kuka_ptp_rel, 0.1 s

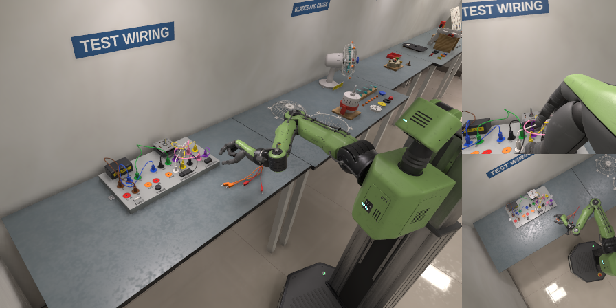R joints -11 81 141 -105 137, 439 -459 207, 72 -32 -62, -4 -91 42, 14, tips 15 26 125, 15 68 125, 6 43 74, -10 40 66. Torso joints 538. Base. Camera 856 403 957, -37 -71 -61, -91 40 9

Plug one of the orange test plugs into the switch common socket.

PTP_REL {A1 0.05, A2 -0.06, A3 -0.02, A4 0.02, A5 -0.09}
GRIP(14.7)
SET_base({forward 0.0, left 0.0, turn_left -2.53})
